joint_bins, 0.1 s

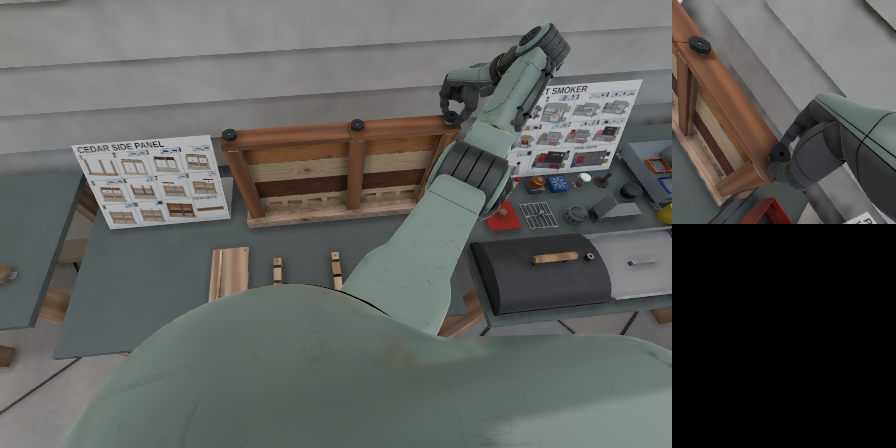R joints 57 65 36 33 -84 -63, 589 -578 1097, 0 0 -100, 99 12 0, 16, tips 21 32 148, 20 79 150, 8 54 76, -13 52 68. Torso joints 725. Base. Head -24 60. Camera 91 -27 1688, 46 -20 -86, -40 -92 0

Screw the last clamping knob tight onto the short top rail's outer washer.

127 119 146 123 128 146 1 128 128 128 128 128 128 128 128 128 128 128 128 128 128 128 128 128 128
